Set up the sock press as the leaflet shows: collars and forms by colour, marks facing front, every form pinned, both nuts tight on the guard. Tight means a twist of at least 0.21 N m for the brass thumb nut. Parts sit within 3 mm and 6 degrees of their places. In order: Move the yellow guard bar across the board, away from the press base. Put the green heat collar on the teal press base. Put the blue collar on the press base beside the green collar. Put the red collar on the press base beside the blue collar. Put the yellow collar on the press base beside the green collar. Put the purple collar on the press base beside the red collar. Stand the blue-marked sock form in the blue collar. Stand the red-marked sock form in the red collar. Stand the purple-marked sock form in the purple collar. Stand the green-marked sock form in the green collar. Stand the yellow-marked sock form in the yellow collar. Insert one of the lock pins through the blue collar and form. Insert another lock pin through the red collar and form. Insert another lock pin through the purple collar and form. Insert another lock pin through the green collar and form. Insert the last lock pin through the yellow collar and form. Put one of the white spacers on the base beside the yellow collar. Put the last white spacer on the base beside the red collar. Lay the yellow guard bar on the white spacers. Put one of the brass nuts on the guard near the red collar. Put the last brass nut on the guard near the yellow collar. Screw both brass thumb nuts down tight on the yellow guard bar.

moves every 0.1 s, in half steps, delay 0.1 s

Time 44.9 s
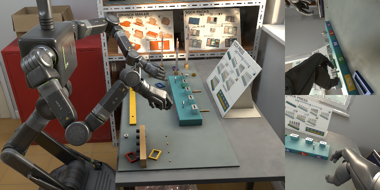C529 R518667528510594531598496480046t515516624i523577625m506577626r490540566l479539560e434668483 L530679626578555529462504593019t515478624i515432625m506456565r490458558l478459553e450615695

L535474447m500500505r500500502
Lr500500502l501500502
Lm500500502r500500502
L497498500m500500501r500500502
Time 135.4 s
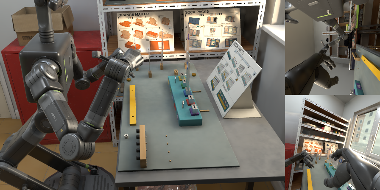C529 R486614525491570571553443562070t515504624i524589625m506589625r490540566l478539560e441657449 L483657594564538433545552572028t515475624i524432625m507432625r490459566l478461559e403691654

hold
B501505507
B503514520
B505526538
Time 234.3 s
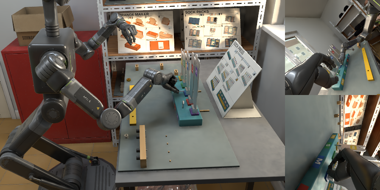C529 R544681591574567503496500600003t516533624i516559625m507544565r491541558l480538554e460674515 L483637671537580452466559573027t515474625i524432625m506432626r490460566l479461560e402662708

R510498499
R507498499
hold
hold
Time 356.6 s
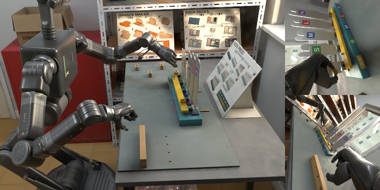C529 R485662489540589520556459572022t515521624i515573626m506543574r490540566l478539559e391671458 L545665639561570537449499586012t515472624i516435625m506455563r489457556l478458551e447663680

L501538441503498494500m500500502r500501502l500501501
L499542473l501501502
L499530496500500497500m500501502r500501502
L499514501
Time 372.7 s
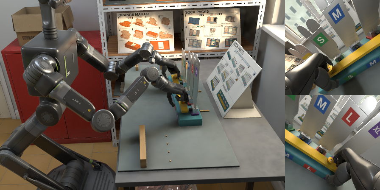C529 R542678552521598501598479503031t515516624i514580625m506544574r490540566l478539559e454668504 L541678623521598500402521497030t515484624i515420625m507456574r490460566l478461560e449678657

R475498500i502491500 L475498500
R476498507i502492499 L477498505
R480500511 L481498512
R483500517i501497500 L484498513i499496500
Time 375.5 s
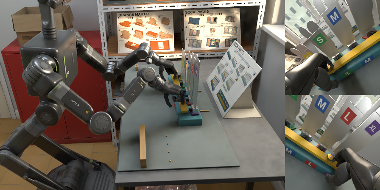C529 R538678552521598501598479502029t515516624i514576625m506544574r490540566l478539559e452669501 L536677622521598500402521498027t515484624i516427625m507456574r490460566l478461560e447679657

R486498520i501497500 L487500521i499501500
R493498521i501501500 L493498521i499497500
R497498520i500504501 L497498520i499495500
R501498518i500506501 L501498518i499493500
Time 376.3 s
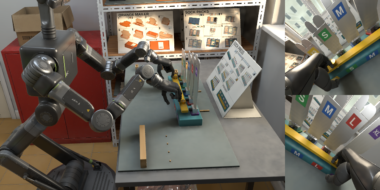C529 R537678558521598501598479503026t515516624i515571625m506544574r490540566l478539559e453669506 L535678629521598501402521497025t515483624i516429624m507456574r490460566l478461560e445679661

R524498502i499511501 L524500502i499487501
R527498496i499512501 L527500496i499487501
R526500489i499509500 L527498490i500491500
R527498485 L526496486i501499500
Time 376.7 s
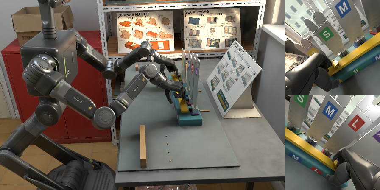C529 R542678560521598501598479503031t515516624i515580626m506544574r490540566l478539559e455667508 L540678630521598500402521497032t515483624i514416626m507456574r490460566l478461560e447678661

R520496480i500499500 L519496482i501506500
R516494479i500494500 L513496479i501507500
R507496482 L506496483
Ri500496500
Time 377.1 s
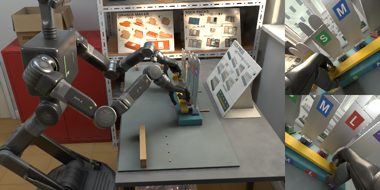C529 R546678556521598501598479503031t515516624i515580626m506544574r490540566l478539559e456666507 L544678627521598501402521497030t515484624i515421626m507456574r490460566l478461560e450676658

Li500501500
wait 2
L499498499
hold
L500500500
hold
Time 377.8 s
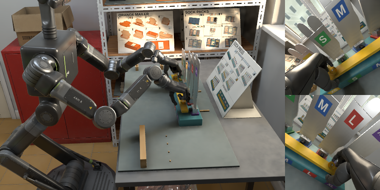C529 R546678556521598501598479503030t515516624i515578626m506544574r490540566l478539559e456666507 L544678627521598501402521497029t515484624i515422626m507456574r490460566l478461560e451676657

hold
hold
R492498489e499498484 L490498490e500500503
R483498480 L483498480
R478498477 L476498478
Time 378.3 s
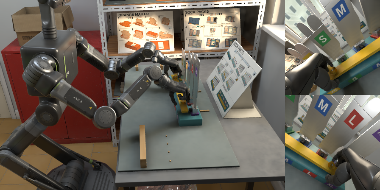C529 R546678555521598501598479503030t515516624i515578626m506544574r490540566l478539559e456666506 L544678626521598501402521497029t515484624i515422626m507456574r490460566l478461560e450676657

R475498485 L475496483
R475498491 L476498490
R476498495i500498499 L476498495
R477496500i501496499 L475498500i500505499
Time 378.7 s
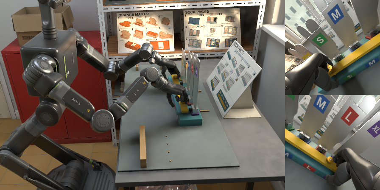C529 R542678552521598501598479503031t515516624i514580626m506544574r490540566l478539559e454667502 L540678623521598501402521497031t515484624i515419626m507456574r490460566l478461560e449678657

R476496504i501494499 L476498504i500507499
R476496510i502494500 L479498510i499509499
R479496515i502494500 L480498517i499508499
R486498520i502494500 L486498522i498507499
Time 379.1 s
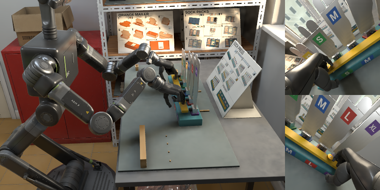C529 R538678552521598501598479502030t515516624i514579625m506544574r490540566l478539559e452669501 L536678622521598500402521498030t515484624i516421625m507456574r490460566l478461560e447679658

R491498525 L493498527i498504500
R497500525 L498498527i498500500
R501498524i501502501 L503500523i499497501
R507498518i500503501 L507500518i499496501
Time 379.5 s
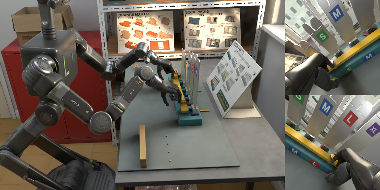C529 R536678555521598501598479503027t515516624i516572625m506544574r490540566l478539559e452669503 L534678627521598501402521498026t515484624i515429625m507457574r490460566l478461560e445679661

R511498514i500504501 L511498514i499494501
R515498510i500505500 L517498512i499493501
R518498507i499507500 L520498509i500491501
R521500502i499509500 L521498502i500490501
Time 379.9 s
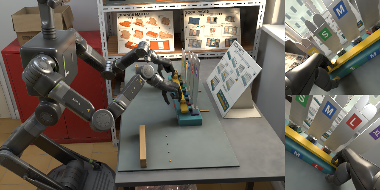C529 R538678559521598501598479503026t515516624i516570625m506544574r490540566l478539559e454669506 L536678630521598501402521497025t515483624i515430625m507457574r490460566l478461560e445679662

R523498495i499511501 L521498493i500489500
R520498486 L520498486
R517496480i498509501 L517496480i501494500
R512498475i498506500 L510496479i501498500
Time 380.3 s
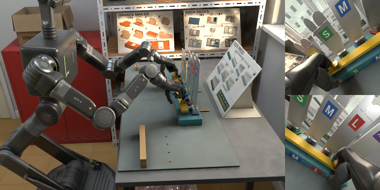C529 R542678560521598501598479504029t515516624i516577626m506544574r490540566l478539559e455667507 L540678630521598501402521497030t515483624i514419625m507456574r490460566l478461560e447677661

R506498475 L505494479i501503500
R499498476i498499499 L499496479i500505500
R495496480i499497500 L495498480i500505500
R490496481i499496500 L490498481i500505500
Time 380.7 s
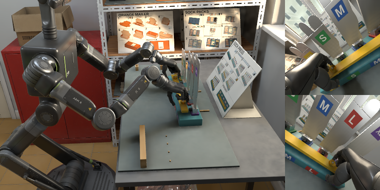C529 R544678555521598501598479503033t515516624i514584625m506544574r490540566l478539559e455667505 L542678626521598501402521497031t515484624i515419625m507456574r490460566l478461560e449677658

R487498484i500495500 L486498483i500506500
R482498487i501495500 L480496486i501507500
R479498490i501494500 L476498490i501508500
R477498497i502493500 L475498497i501510499
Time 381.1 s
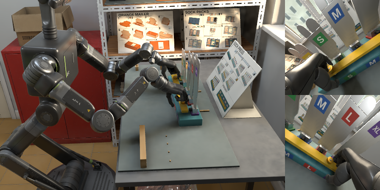C529 R542678553521598501598479503032t515516624i513582625m506544574r490540566l478539559e454668503 L541678624521598501402521497031t515484624i514418626m507456574r490460566l478461560e449678657

R476496504i502493499 L476498504i500511499
R479496510 L479498512
R481498515 L483498517i499506499
R486498520i502497500 L487498521i499502500
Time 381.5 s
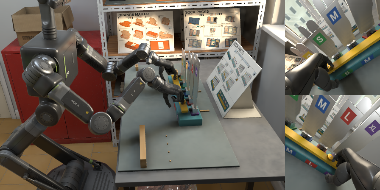C529 R538678552521598501598479502029t515516624i514576625m506544574r490540566l478539559e452669501 L536678623521598500402521498027t515484624i516426625m507456574r490460566l478461560e447679658

R491498523 L491498523
R497498525i502500501 L497498523i499496500
R502498525i501503501 L501500521i499495500
R507498518i500504501 L505498523i499494500
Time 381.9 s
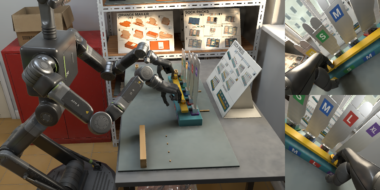C529 R536678555521598501598479503027t515516624i516573625m506544574r490540566l478539559e452670503 L534678626521598501402521497025t515483624i515429625m507456574r490460566l478461560e445679660

R511498514 L510498521i499492501
R515500513i499506501 L515498521i499492501
R520498512i499509501 L521498519i499491501
R527498510i499511501 L528500512i499491501
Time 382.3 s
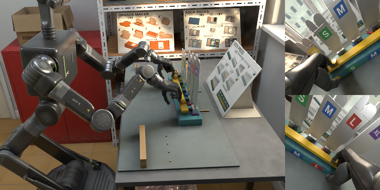C529 R538678559521598501598479503025t515516624i516569625m506544574r490540566l478539559e453669506 L536678631521598501402521497026t515483624i515428625m507456574r490460566l478461560e445679662

R528498503i499510500 L528498503i500499500
R528498492 L518496499i501502500
R524496488i499500499 Li501503500
R514496489i500496500
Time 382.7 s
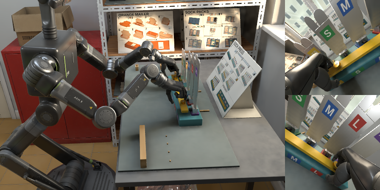C529 R543678560521598501598479503032t515516624i515582626m506544574r490540566l478539559e456667509 L541678632521598501402521497030t515484624i514421625m507456574r490460566l478461560e447677662

Ri500496500
hold
hold
R492472497499496499500t500502500i500497500e506488489 L493470496504502499500t500498500i500503500
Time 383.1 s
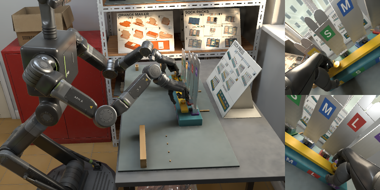C529 R545678559521598501598479503030t515516624i515578625m506544574r490540566l478539559e456666509 L541678632521598501402521497029t515484624i515422626m507456574r490460566l478461560e447677662

R486450497496490496500t500503500i500496500e509482480 L487446493510506499500
R486446494490474487500t501510499i501490499m500500498r500500498l501500499 L486442486526514495500t501493500i501508499m500500498r500500498l501500498
R486472491483460480500t501500500i500499500m499500500r500500501l501500500 L488466479541524491500t500500501i500501499m500500501r500501500l501500500
R489486489481450474500t500499500m500500501r500500501 L493486473551530487500t500499500i500499500r500500501
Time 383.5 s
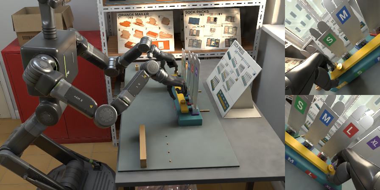C529 R544671558526597499596475514021t515522624i516571625m506544573r490540565l479539559e457664506 L539671631523597509403523505022t515480624i516428625m507456573r490460565l479461559e450674663

R490492490481446471500t499497500m500500501r500500501 L496496470554532487500t500501500r500500501l500500501
R492494489481446471500 L498502469554530489500
R492496489482446473500 L499506470554530489500
R492496486482448473500 L499510473554532489500
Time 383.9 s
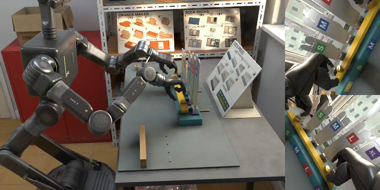C529 R543670557543590498579463549025t515519624i515574626m506544574r490540566l479539559e454664494 L539670627535586536408524533024t515480624i515425625m507457575r490460566l479461560e451672665

R492498486483446471500 L499512476555532491500
R493500487482446470500 L500512480554534492500
R493502487482446470500 L503512483552534491500
R495504486482446470500 L504514493548532492500
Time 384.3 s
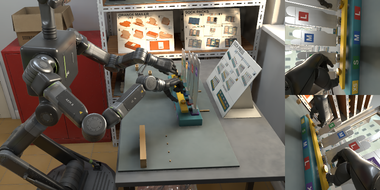C529 R542669555559581505549459577025t515519624i515574626m506544574r490540566l479539559e450661482 L540671623550567555419512558024t515480624i515425625m507457575r490460566l479461560e452670667

R497504486483448471500 L507518499543528492500
R497504486483450474500 L514524512528520495500
R499504487483452474500 L520532517e491492520
R500504489483452474500 L515526519
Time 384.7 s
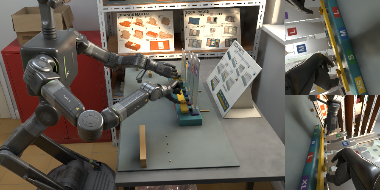C529 R542670553568571518514464592025t515519624i515574626m506544574r490540566l479539559e449651472 L543675624562550560430500572024t515480624i515425625m507457575r490460566l479461560e451667672

R500506492483448471500
R499506493482446470500
R499506493483444469500
R500506494482446470500 L499498499501500499500
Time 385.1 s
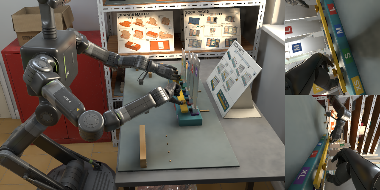C529 R543671551572561534477475594025t515519624i515574626m506544574r490540566l479539559e449653474 L545678626562550560431500572024t515480624i515425625m507457575r490460566l479461560e450667673

R503508497482446470500
R506508500482448470500
R507510502485452473500
R514516509488466481500
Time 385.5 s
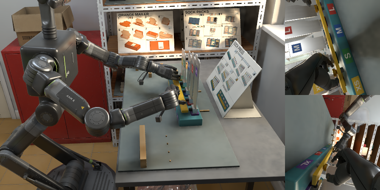C529 R543673551569553550446490584025t515519624i515574626m506544574r490540566l479539559e454653481 L545678626562550560431500572024t515480624i515425625m507457575r490460566l479461560e450667673

R520528517493482490500 L497496500
R517526517496494496500
hold
R501500501
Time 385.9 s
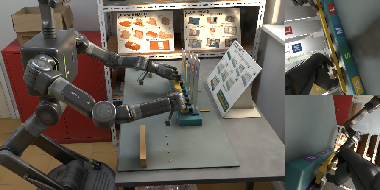C529 R546678555564550558433500574025t515519624i515574626m506544574r490540566l479539559e460651490 L545678626562550560431500572024t515480624i515425625m507457575r490460566l479461560e450667673

hold
hold
R500500503t500503501i500496500 L500498500t500496500i500504500
R501500504t500509501i500490500 L500498500499502501500t500490500i500509500
R501500504t500512500i500488500 L500498500t500488500i500512500
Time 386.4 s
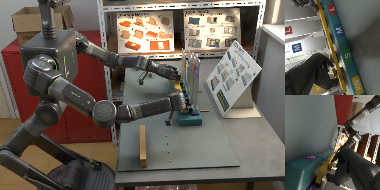C529 R547678555565550558433500575023t515520624i515573626m506543574r490540566l479539559e460651491 L545678626562550560431500572021t515478624i515427625m507457575r490460566l479461560e450667673

Rt500509500i500494500 L500498503t500497500i500504500
Rt501511497i501489497m500500499r500500499l500500499 Lt500491497i501509497m500500498r500500499l500500499
R500500500500502500500t503526490i505474489m500500497r500500497l500500498 L500498500501502499500t502475490i504524490m500500497r500500497l500500498
R499500501500516500500t505539481i508461479l500500497e486508477 L499498501500516497500t505461481i507536481m500500497l501500497
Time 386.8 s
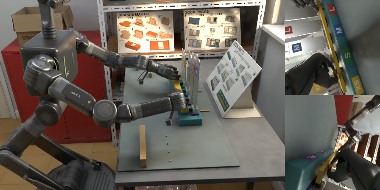C529 R547678555565550558433500575011t515529625i515565626m506543574r490540566l479539559e460651491 L545678626563550559431500573012t515473624i515435625m507456574r490460566l479461559e450667674

R494500503500532500500t505540479i507460477m500500497r500500497 L494498503499532499500t505460481i507536481m500500497r500500497
R491502503500542500500t504540479m500500497r500500497l501500498 L493498504500542500500t505459480i507536481m500500497r500500497l501499497
R493500504500544500500m500500497r500500497l501501498 L493496504500544500500i507537481m500500497r500500497
R496498504500544500500m500500497r500500497l501501498 L496498504500544500500m500500497r500500497l500500498
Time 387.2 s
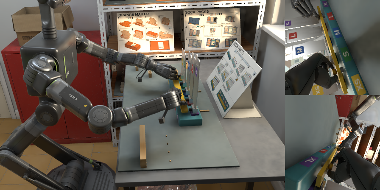C529 R547678556573550546446500584009t514530624i516563625m506544570r490540562l479539556e456654485 L545678626572550549444500583009t515471624i515436624m507456570r490460562l479461556e447663680

R496498504500544500500i508461479m500500497r500500497l500500498 L496498504499544501500m500500497r500500497l500500498
R496498504501544499500i508462479m500500497l500500498 L496498504499544501500
R496498504501544499500t507540480i508462480m500500497r500501497l500500498 L496498504500544500500i507537480m500500497r500499498l500499498
R496498504501540499500t507539481i507463480m500500497l500501498 L497498503500542500500
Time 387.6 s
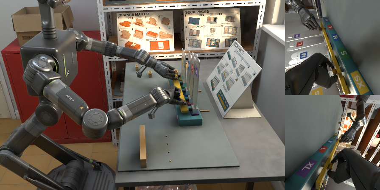C529 R547678556584550521476501597009t514530624i515563625m506544566r490540559l479540553e452654479 L545678627583550524473500596009t516470624i516436624m507456566r490460559l479460553e443654691

R496498504500536500500 L496498501500540500500
R496498504500532500500t507538482i507465482m500501498r500501499l500501499 L496498501499534501500m500499498r500499499l500499499
R497498503501528501500t507537482l500501499 L497498503499526501500
R497498503500524500500i506466483r499502499 L499498501499522501500
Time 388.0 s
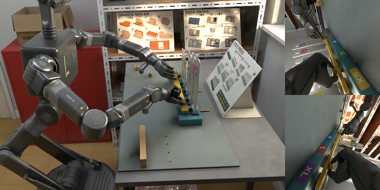C529 R547678556587550501498500600010t514529624i516563625m506544563r490541557l478541551e451655478 L545678627586550503496500600010t516470624i515436624m507456564r490459557l478459552e444640697

R497498503500522500500t507537483i506467484 L499498501500520500500r499499499l500499499
R497498503500524500500 L499498501500522500500
R497498503500532500500 L500498503500530500500
R499498504500540500500 L500498503500540500500t504462481i508538480r500499499
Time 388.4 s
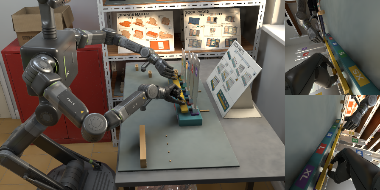C529 R547678556586550489513500599010t513529624i516563625m506545563r490543556l478542551e450661483 L545678627586550492509500600009t516470623i515435624m507455563r490458556l478458551e445635698

R499498504500544500500 L500498503500546500500
R500498506500546500500 L500498503500546500500
R501498504499546501500e505530574 L500498503500546500500
R501498504499548501500t508537483i505469485 L500498503500546500500t503463482i508540479
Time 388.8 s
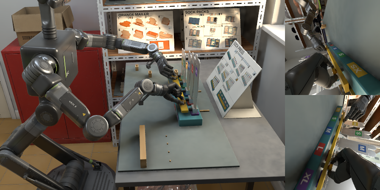C529 R547678557580550467538499592010t513528624i516562624m506545563r490543556l478542551e448670494 L545678627581550470535499594009t516469623i515434625m507455563r490457556l478458550e446643694

R500498503499548501500 L500498503499548501500
R500498503500544500500 L500498500499544501500
R497498500499530501500 L497498500499530501500i509541477
R496498499t510539482
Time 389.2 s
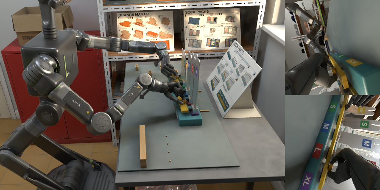C529 R548678557568550447562499579011t513527624i517561624m506545563r490543556l478542551e450673507 L546678627569550448560500580007t515468623i515435625m507455563r490457556l478458550e453645687

Rt511540481i505469485 Li508539479
Rt511541480i506468484
Rt510540481i505469485 Lt504466484i508537480
Rt505520494i502484495 Lt501483494i503519493
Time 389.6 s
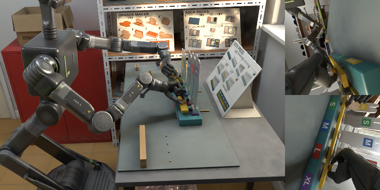C529 R547678557567550445564500577011t513527624i516562624m506545563r490543556l478542551e450674510 L546678627568549446562500579007t515468623i515435625m507455563r490457556l478458550e455645685

R496498496500502500500t501500500i501500500 Lt500501500i500500501
Rt500499500i501501500 L490496501501500501500i500499500
R496498496500500500500t501499500i501501500 Lt500501500i500499500
Rt500499500i500501500 L494498500500498500500t500500499i500499499
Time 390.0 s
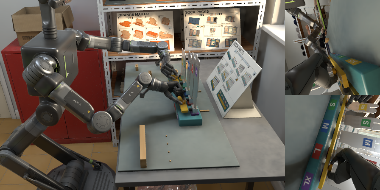C529 R547678557567550445564499577014t513525625i517564625m506545563r490543556l478542551e450674509 L545678627568550446562500579012t515471623i515433625m507455563r490457556l478458550e455645685

Rt500497500i500502500 L496498499500498500500t500501499i500498499
Rt501491499i499510500m500499505r500499502l500499501 L496498499t500509500i500492500m500501505r500501502l500501501
R497496500500498500500t502493499i499513500m500498507r500498506l501498505 L496496499500498500500t501510501i501492500m500501506r500502506l501502505
R494496500500486500500t502496500i499509501m500498508r500499505l500498504 L494496500501486499500i500495501m499500506r500501505l500502504e483494520
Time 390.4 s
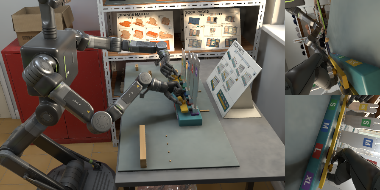C529 R547678557567550445564500577022t513520624i516571625m506544565r490542557l478541551e450674509 L545678627568550447561501579020t515477623i515428625m507456566r490458557l478458551e454646686

R492496497500468500500t501500500i499502500m500500506r500499503l501499506 L493496496501468499500t500502501i500500501m499500506r500501503l501502506
R492496491500450500500i500497500m500501504r501498503 L490498493501450501500m500500505r500502504
R493496487500436500500i500497500m500501503r501498503l501499504 L489498489501438501500i500501500l501501504e444504540
R495498486500432500500r500499503l500500502 L492496489500432500500m500500502r500501503e456494535
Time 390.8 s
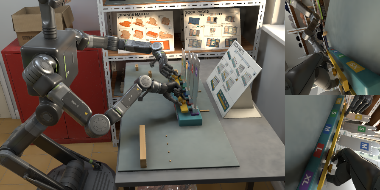C529 R546678557577550461545500589026t515519624i515575625m506543573r490540563l479540558e449673501 L545678628578551464542500591025t515481624i515425626m506456573r490460563l479461558e449644691

R496498487500442500500l500500501 L495494489499442499500r500500502
R496498490501458499500r500501501 L497494491499458499500r500499501
R497498494503468500500r500501501 L499494493499470499500r500499501e501476507
R497500494501472501500r500501501 L496498493500474500500
